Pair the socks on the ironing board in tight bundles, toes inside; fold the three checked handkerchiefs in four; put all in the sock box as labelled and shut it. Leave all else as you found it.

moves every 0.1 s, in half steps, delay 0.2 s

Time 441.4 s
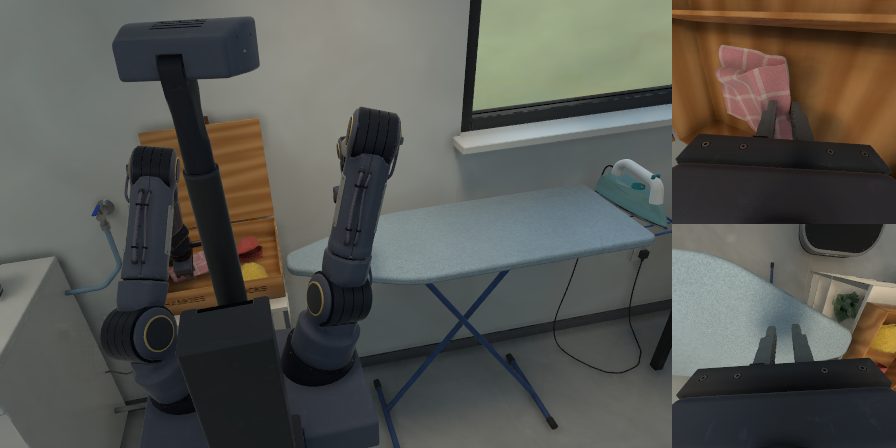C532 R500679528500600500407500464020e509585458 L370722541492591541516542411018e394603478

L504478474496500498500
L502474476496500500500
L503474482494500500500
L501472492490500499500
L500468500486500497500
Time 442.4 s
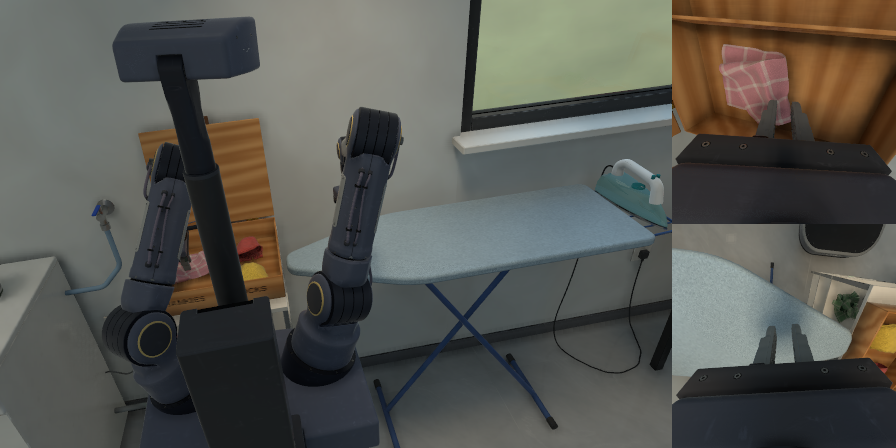C532 R500679528500600500407500464020e509585458 L371707537496597525517525405018e410602473

L492450529486500497500
L493468519492500499500
hold
L500498498500500500500
L500498498
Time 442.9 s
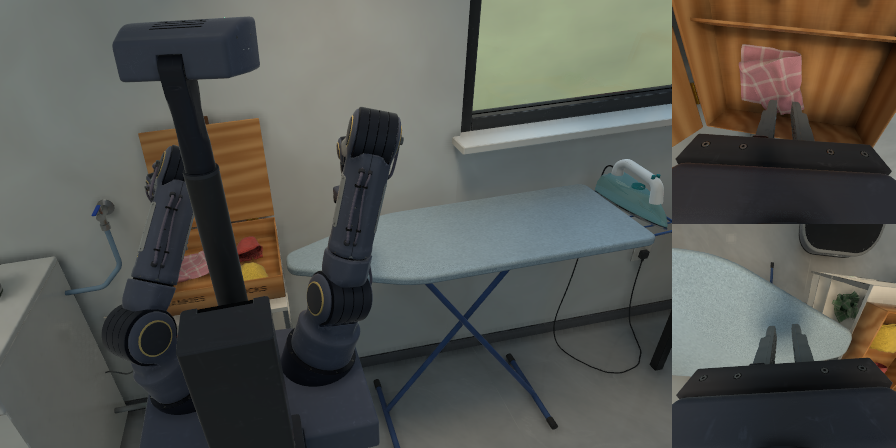C532 R500679528500600500407500464020e509585458 L370697543497599514517514402018e409605476

hold
L494504500500500500526
L473524514492498505500
L448546530485498507500
L435558539479498510500
L439554535481498510500
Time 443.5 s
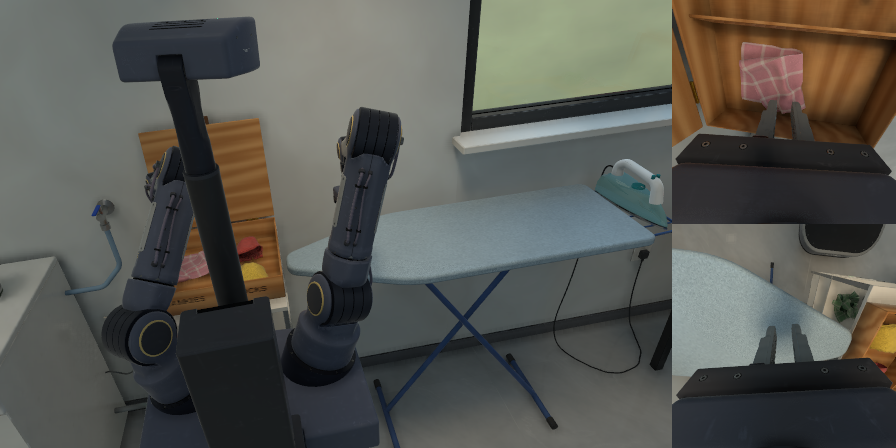C532 R500679528500600500407500464020e509585458 L366700546495599509518510402018e407611483

L463534519
L486510503498500502500
L500496498
hold
hold
